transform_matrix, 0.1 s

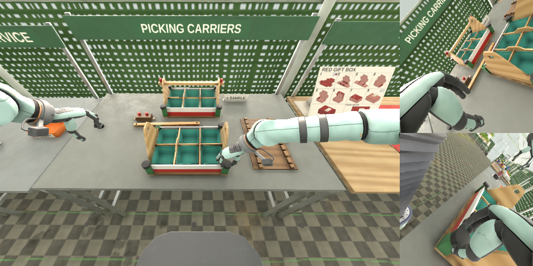R 404 -108 86, 0 -1 -100, 1 100 -1, 25, tips 13 18 104, 20 56 106, 4 56 105. L 438 360 241, 0 0 -100, -94 34 0, 45, tips 13 -11 105, 18 -68 106, 3 -68 105. Base. Head 0 42. Camera 136 1 577, 66 0 -75, 0 -100 0
right matrix: -1.000 0.009 0.000 0.404 0.009 1.000 -0.008 -0.108 0.000 -0.008 -1.000 0.086; gripper: 0.025; thumb: 0.013 0.018 0.104; index: 0.020 0.056 0.106; middle: 0.004 0.056 0.105
left matrix: -0.343 -0.939 -0.004 0.438 -0.939 0.343 0.001 0.360 0.001 0.004 -1.000 0.241; gripper: 0.045; thumb: 0.013 -0.011 0.105; index: 0.018 -0.068 0.106; middle: 0.003 -0.068 0.105
base: 0.000 0.000 0.000
head: -0.001 0.734

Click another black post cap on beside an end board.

right matrix: -1.000 0.007 0.001 0.403 0.007 1.000 -0.008 -0.107 -0.001 -0.008 -1.000 0.086; thumb: 0.013 0.017 0.104; index: 0.020 0.057 0.106; middle: 0.004 0.057 0.105
left matrix: -0.343 -0.939 -0.003 0.438 -0.939 0.343 0.001 0.360 0.000 0.004 -1.000 0.241
